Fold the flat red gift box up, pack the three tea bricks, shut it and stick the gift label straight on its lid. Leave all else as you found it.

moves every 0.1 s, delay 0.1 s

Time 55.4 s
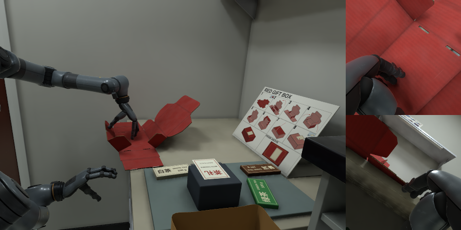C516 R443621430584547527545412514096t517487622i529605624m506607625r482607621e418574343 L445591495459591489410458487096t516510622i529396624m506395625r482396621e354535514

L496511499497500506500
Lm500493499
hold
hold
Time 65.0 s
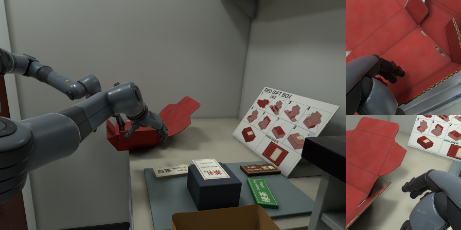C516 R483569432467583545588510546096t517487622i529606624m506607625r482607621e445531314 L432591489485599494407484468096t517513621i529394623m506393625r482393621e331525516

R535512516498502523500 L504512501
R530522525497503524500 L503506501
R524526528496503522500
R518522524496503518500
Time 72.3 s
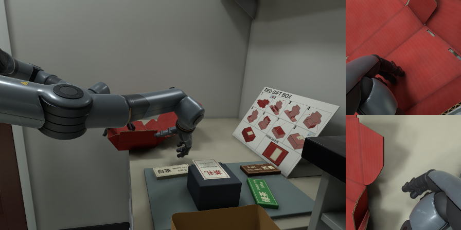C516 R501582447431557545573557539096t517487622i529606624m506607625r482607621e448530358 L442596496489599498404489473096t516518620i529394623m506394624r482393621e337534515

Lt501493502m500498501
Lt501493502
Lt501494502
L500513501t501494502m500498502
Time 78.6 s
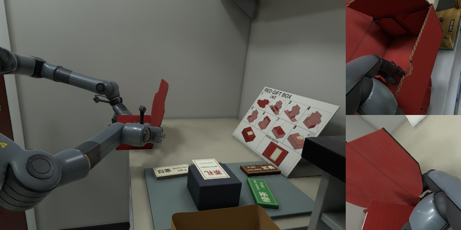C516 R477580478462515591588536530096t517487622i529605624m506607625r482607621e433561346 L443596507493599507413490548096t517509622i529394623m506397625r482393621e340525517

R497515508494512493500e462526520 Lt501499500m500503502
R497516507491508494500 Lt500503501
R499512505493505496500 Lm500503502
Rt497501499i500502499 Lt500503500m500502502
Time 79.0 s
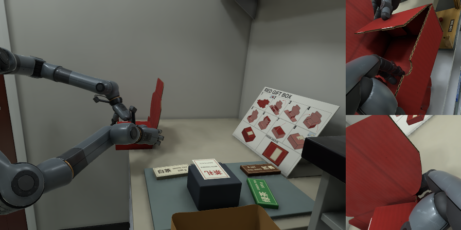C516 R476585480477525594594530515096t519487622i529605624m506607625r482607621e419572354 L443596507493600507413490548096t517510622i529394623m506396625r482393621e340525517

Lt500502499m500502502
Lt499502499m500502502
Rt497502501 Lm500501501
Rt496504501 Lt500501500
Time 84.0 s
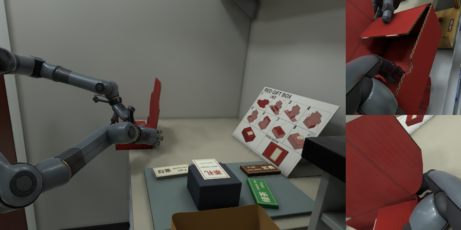C516 R475585480478526594595529514096t517491622i529608623m506607625r482607621e417573355 L442596508492599507413490548096t517513622i529394623m506393625r482393621e340525517

L497494500
L496475498
Ri500501500 L496455496m500501500
Ri500499501 L498453495499505501500m500504500
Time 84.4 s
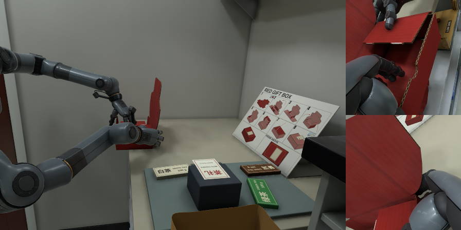C516 R476586481478526594595529514096t518491622i529608623m506607625r482607621e417573355 L441589507489599507414487548096t517513622i529394623m506388625r482393621e339521517

Ri500498501 L504464494498511499500
L513479495495518497500m500503500
Rt497501500 L518492497493524496500
L520498497493527495500e529525499
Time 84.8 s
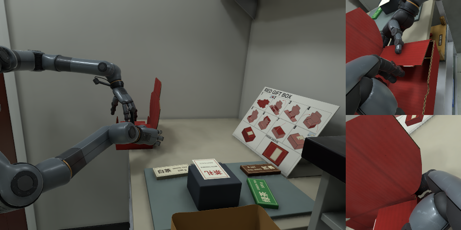C516 R476585481478527594595529514096t518491622i529606623m506607625r482607621e417573355 L443575505493600504425492565096t517513622i529394623m506393625r482393621e341518518

L520499496493528494500e533523497
L520499496493528494500e538520495
Rt497501500 L520499496493528495500
L515502497496520496500
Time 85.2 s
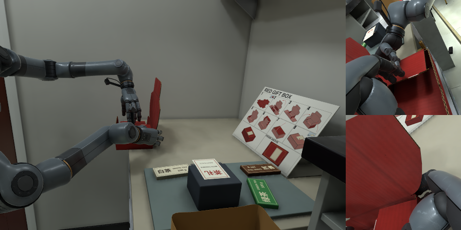C516 R476585481478527594595529514096t518491622i529606623m506607625r482607621e417573355 L453575503502600493462507592096t517513622i529394623m506393625r482393621e360529515

L507507497498509498500
L501510498500503500500
L500510498
Rt497501500 L501510499501501500500
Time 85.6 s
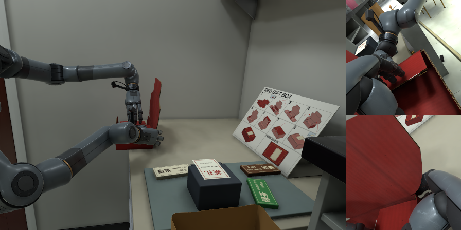C516 R476585481478527594595529514096t518491622i529606623m506607625r482607621e417573355 L455578501502600492471509595096t517513622i529394623m506393625r482393621e364532514

L502510499500501500500
L502508499500501500500
hold
hold
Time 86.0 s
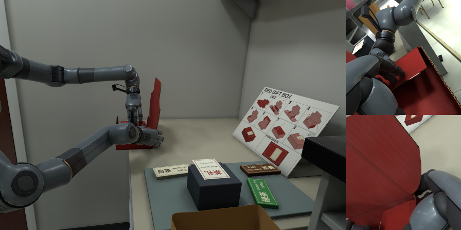C516 R476586481478527594595529514096t516492622i529606623m506607625r482607621e417573355 L455581501502600492472509596096t517513622i529394623m506393625r482393621e365533513

hold
Rt500501500
Lm500499500
Rt501500501
R501500497
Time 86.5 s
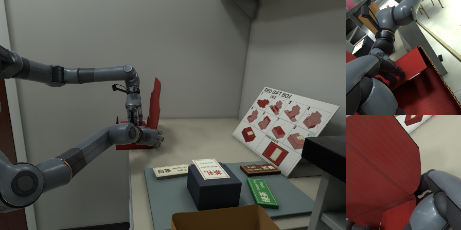C516 R476586481478527594595529513096t516492622i529606623m506607625r482607621e417573355 L455581501503600492472509596096t517513622i529394623m506393625r482393621e365533513

R504496487500500499500t501500500
R508492475500501496500t501497500
R510493467500502491500t500496500
R509496466499503486500t500496500
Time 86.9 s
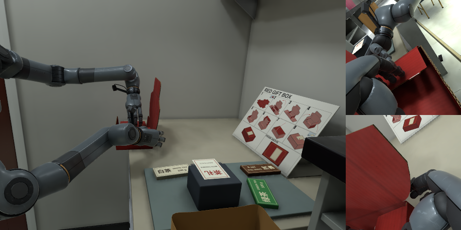C516 R479584471482529594597523512096t517489622i529606623m506607625r482607621e416575347 L455581501503600492472509596096t517513622i529394623m506393625r482393621e365533513

R505500476493508483500e482511489
R502502488488513483500e481510503
R499503496486515483500e486506509
R498503497485516483500e496501508
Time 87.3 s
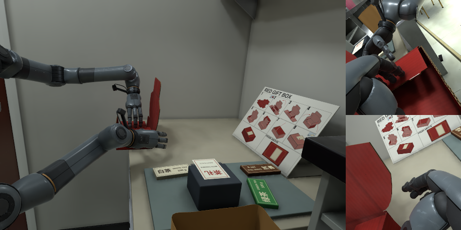C516 R480585464501543590600502497096t517487622i529606623m506607625r482607621e411578345 L456581501503600492472509596096t517513622i529394623m506392624r482393621e365533513

R496502500482514484500e509494508
R496502503480513486500e520488512 Lm500501500
R495502505479512487500e525483517 Lm500501500
R495502505479510489500e518484521 L500502500
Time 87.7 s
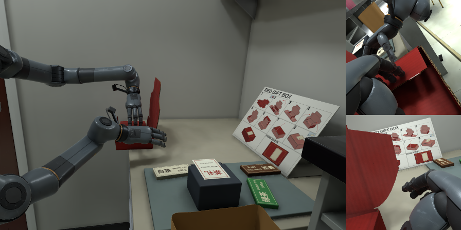C516 R480586463530562572595477480096t517487622i529606623m506607625r482607621e414576349 L456581501503600492472509596096t517513622i529394623m506392624r482393621e365533513

R497503503486506493500e508491516 L500508498499502500500
R499505502 L501514496498504499500m500502501
R500507501 L502517495497505499500
R500506500 L503517494497504500500
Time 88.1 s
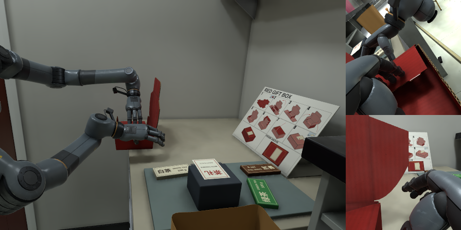C516 R479588464541570558591466477096t517487622i529606623m506607625r482607621e419572355 L456584500503599489476511596096t517513622i529394623m506393624r482393621e366535512

R500505500 L503516492498503500500
L502515490
L502514488500501500500m500499500
L502513487
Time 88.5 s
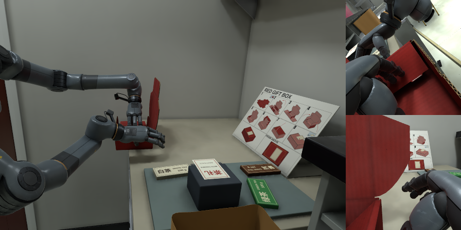C516 R480590464541570559591466478096t517487622i529606623m506607625r482607621e418573355 L457591496503599486479514597096t517513622i529394623m506395625r482393621e368538510

L503512488504500501500m500498499
L503512489508500502500
R499500502 L503508489507500501500m500499500
R499500503t501499500 L502503490i500499500
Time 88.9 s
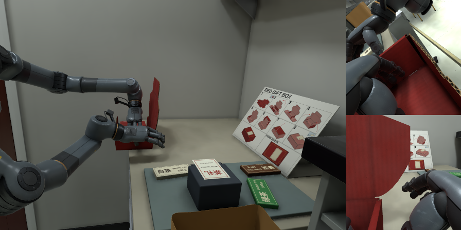C516 R480590464541570559591466478096t516488622i529606623m506607625r482607621e418573355 L458596492502600492479508598096t517513622i529394623m506395625r482393621e369540509

R498500505 L502502490
R498500507t505498500 L503502489m500494499
R498501508t507497500 L503503487r500499499
R498501508t510496500 L504504486500501501500i501495498m500490498
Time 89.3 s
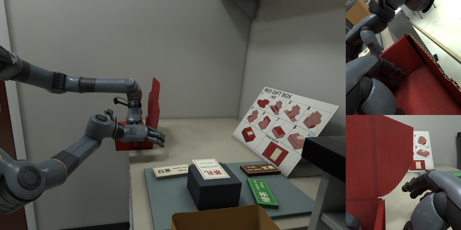C516 R479589465540571558591466479096t510490622i529606623m506607625r482607621e418572355 L458595489503600493478507597096t517513622i529399625m506401626r482396622e368541509

R498502508t511495499 L503504488i501493497m500487497r500496498
Rt513494499 Li501491497m500485497
Li501490496m500483496r500495498
Rt515494499 Li501490496m500482495r499495499
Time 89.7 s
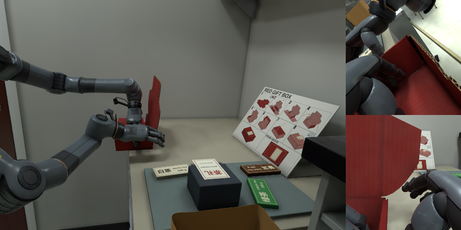C516 R479589465539571558592466480096t509490621i529606623m506607625r482607621e418572355 L458595488503600492478508597096t517513622i529398625m506401626r482395621e368541509

Rt517493499 Li501490496m500482495r500495499
Rt518493499 Li501490496m500481495
Rt520494499 Li501493497m500482495
Rt521495499 Li500498499m500482495r500501500
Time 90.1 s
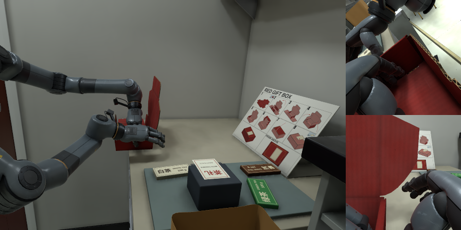C516 R479590465539571558592466480096t511488621i529606623m506607625r482607621e418572355 L458596488502600493478508597096t517513622i529392623m506397625r482391620e369541509

Rt521495498 Lm500482494r500502501
Rt520496499 Lm500481494
Rt520498500 Li500499500m500480494
Rt520499500 Lt500499499i500501500r500501500
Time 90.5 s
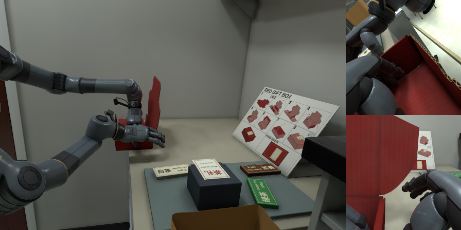C516 R480590465539572558592465481096t513487621i529606623m506607625r482607621e419572355 L458596488502600493478507597096t517513622i529393623m506397625r482392621e369541509

Rt520500501 Lm500479493
Rt520501501 Lt500498500m500479493
Rt520502501 Lt500497501m500478493
Rt520501500 Lt500495501m500478492
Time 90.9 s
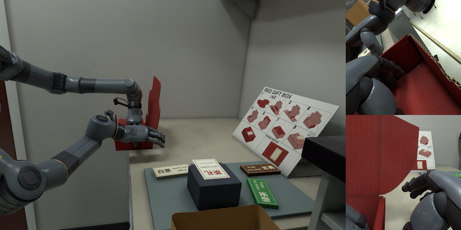C516 R479590465539572558592465481096t513489622i529606623m506607625r482607621e419572355 L458596488502600493478507597096t517512621i529394623m506396626r482393621e369541509

Lt500496501m500478492
L502502492m500478492
hold
Lm500478491
Lm500477491
Rt519500500
hold
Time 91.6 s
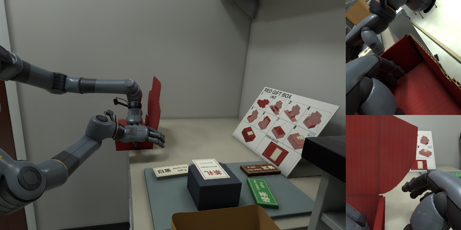C516 R479590465539572558592465481096t513490622i529606623m506607625r482607621e419572355 L458596488502600493477507597096t517509622i529394623m506395625r482393621e368541509

Lm500477491
Lm500476491
Rt520500500
hold
Lm500476491
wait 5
Lm500476490
hold
hold
Lt501500500
hold
Lm500475490
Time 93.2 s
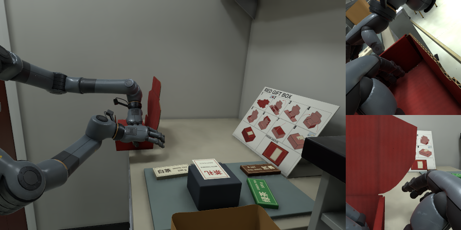C516 R479590465539572558592465481096t513490622i529606623m506607625r482607621e419572355 L458596489502600493477507597096t518508622i529394623m506394625r482393621e368541509

hold
hold
hold
hold
Lt499500500
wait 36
Lt501500500
hold
hold
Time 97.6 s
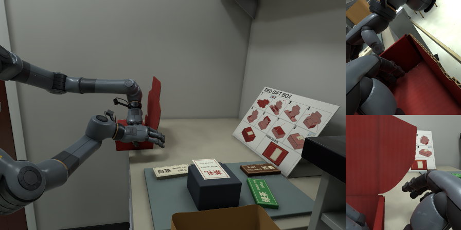C516 R479590465539572558592465481096t513491622i529606623m506607625r482607621e419572355 L458596489502600493477507597096t518508622i529394623m506393625r482393621e368541509

Lm500475491
Lt499500500
hold
hold
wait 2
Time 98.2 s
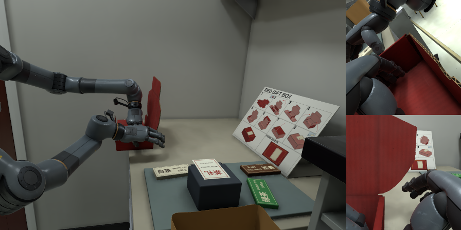C516 R479590465539572558592465481096t513491622i529606623m506607625r482607621e419572355 L458596489502600493477507597096t518508622i529394623m506393625r482393621e368541509

Lm500477490
Lm500478490
hold
hold
hold
Lm500477491
hold
hold
hold
Lm500478491
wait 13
R498495508 L502498491
R499492506 L503495489
R504491496 L507494478500502500500m500478490
R509492484504502500500 L512496466500501500500e510500497
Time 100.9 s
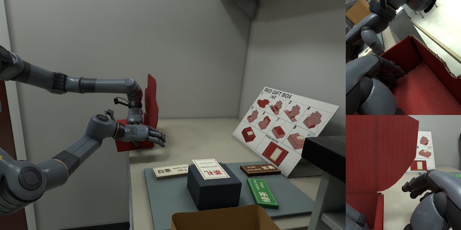C516 R481589463539572557592465481096t514493622i529606623m506607625r482607621e419572353 L459595487502600493476507597096t518508622i529394623m506393625r482393621e369541509

R512495477504501501500e505501479 L515498459500501500500
R513496476504500501500t519497499 L516498458500501500500
R513496477 L515499459500500500500
R512497478503500501500 L514500460m500478492
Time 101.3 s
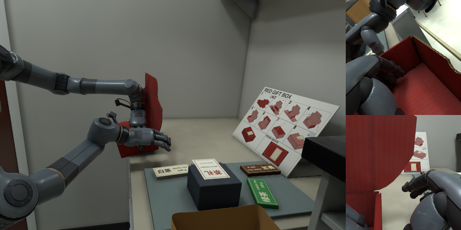C516 R486588451538571559592465483096t514493622i529606623m506607625r482607621e421573343 L465594474501600494474506596096t517508622i529394623m506393624r482393621e372541507

R512496479503500500500 L514500460500501499500m500478492
R512497478503500500500e502498479 L515500459500500499500
R513498477504500501500e502496479 L515501458500500500500m500479493
R511499479504500501500e499497481 L515502461m500480493
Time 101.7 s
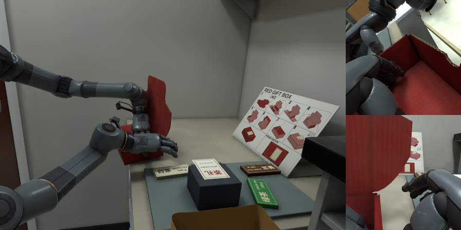C516 R492588438537572559592464486096t514494622i529606623m506607625r482607621e421572331 L470595461502600494471506596096t517508622i529394623m506391624r482393621e377544504

R505501490 L510504473500501500500
R499503503 L503505485m500482493
L500503492m500483493
L500501493m500483494
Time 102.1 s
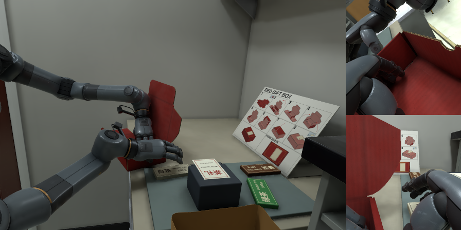C516 R495590432536571560592464487094t514496622i529606623m506607625r482607621e421570324 L473596454502600494470506595096t517508622i529394623m506390624r482393621e381546500

Lt500502500m500484494
L501500492500502500500t500503500m500485494
Lt500504500m500485494
Lm500485494
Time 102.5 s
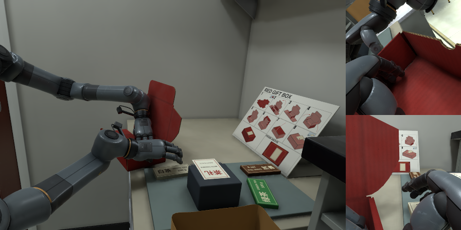C516 R495590432536571560593465487094t515496622i529606623m506607625r482607621e421570324 L472596454502600493470507595096t517510622i529394623m506391624r482394621e381546500

Lt500502500m500485495
L501500492m500486495r500499500
R496498508
Lm500486495
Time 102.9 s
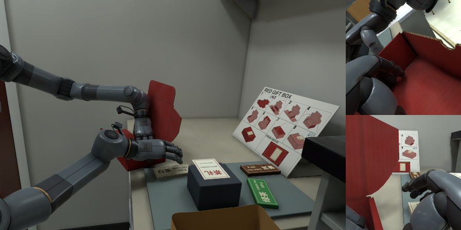C516 R495590432536571560593465487094t515496622i529606623m506607625r482607621e421571324 L472596454502600493470507595096t517513622i529394623m506392625r482394622e381546500

Lr500498499
Lm500486495
Lr500497499
Lm500487495
hold
Lm500487496r500496499
hold
hold
hold
Lr500495498
Lm500487496
hold
hold
Lm500488496r499494498
hold
hold
Lr499494497
hold
Lr499493497
Lm500489496
Lm500489497
Lr499492498
Lm500489497
Lm500490497
Lr499492497
hold
Lm500490497
hold
Lm500491497r499491496
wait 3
Lm500491497
Lr499490496
hold
hold
Lm500492497
hold
Li500501501m500493498r499492497
R501499505 L502500494t500494502i499511502m500504500r500504499
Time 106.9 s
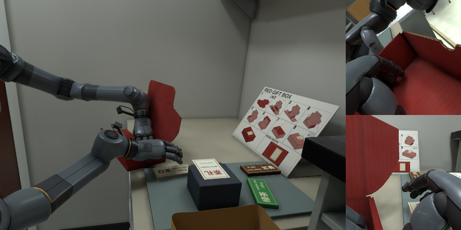C516 R495590432536571560593465486094t515496623i529606623m506607625r482607621e421571324 L472596454502600493470507595096t517513622i529394623m506393624r482394621e381546500

R508500500 L503500496t500489501i498517501m500511500r501511500
R511499497 L502498498t500489501i499514500m500512500r501511500
R508496495 L498495502t500488500i499509499m500512500r501511500
R504495496502499502500t508498499 L495487503502499501500t500488500m500512500r501510500
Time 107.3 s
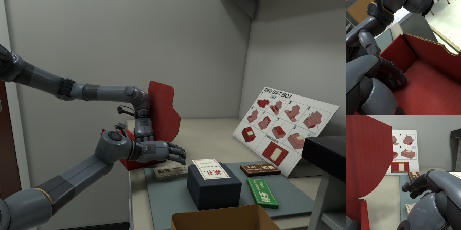C516 R498590430536570561593465486096t529492622i529606623m506607625r482607621e421570323 L473596453502600493471508595078t517502623i527411624m506405625r483406621e382546500

R502495500501495504500t497499501 L493479502502494501500t500492501i500505500m500502500
R502494503501493506500t491497501 L494474498502491501500t500482500i499512500m500504500
R502495503502492506500t488497501 L497473496502490501500t500499500i500501500
R503496503502491506500t488498500 L500474494503491501500t500496500i500502501m500504500r500501500
